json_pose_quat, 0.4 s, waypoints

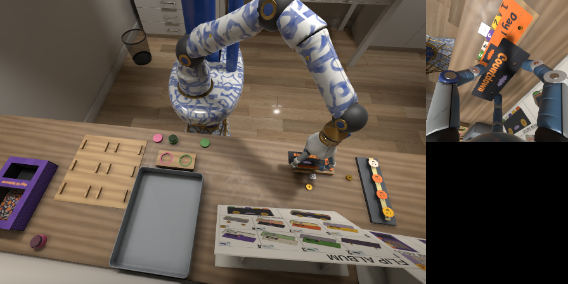R 364 460 87, 1 -1 -100, 100 0 1, 79, tips 0 -33 147, 46 30 146, -46 30 147. Base. Camera 682 168 746, -47 -8 -88, -12 99 -2
{"arm": {"position": [0.364, 0.460, 0.087], "rotation": [0.009, 0.708, 0.706, -0.001], "gripper": 0.079, "thumb": [0.000, -0.033, 0.147], "index": [0.046, 0.030, 0.146], "middle": [-0.046, 0.030, 0.147]}, "base": [0.000, 0.000, 0.000]}

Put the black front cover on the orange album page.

{"arm": {"position": [0.349, 0.511, 0.061], "rotation": [0.006, 0.708, 0.707, 0.003], "gripper": 0.064, "thumb": [0.000, -0.027, 0.145], "index": [0.046, 0.027, 0.146], "middle": [-0.046, 0.026, 0.147]}}
